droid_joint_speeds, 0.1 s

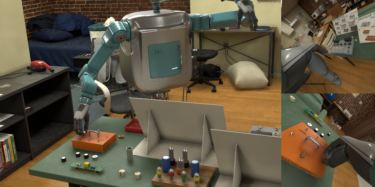R joints -28 28 30 115 13 -67 45, 274 -545 61, 0 0 -100, 61 -79 0, 16, tips 16 31 124, 23 62 126, 6 62 125. L joints 94 66 -46 119 82 -105 47, 415 315 493, 0 0 -100, -100 0 0, 96, tips 15 12 123, 21 -106 124, 4 -106 125. Torso joints 389. Base. Camera 1996 -953 807, -88 37 -31, 41 91 -6

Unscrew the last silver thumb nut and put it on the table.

[-0.85, 0.88, 0.06, -0.40, 1.71, 1.35, -1.65, 0.98, 0.000, 0.000, 0.000, 0.000, 0.000, 0.000, 0.000, 0.000, 0.000, 0.00, 0.00, 0.00, 0.00, 0.00, 0.00, -0.01, 0.00, 0.000, 0.000, 0.000, 0.000, 0.000, 0.000, 0.000, 0.000, 0.000, 0.000, 0.000, 0.000, 0.00]
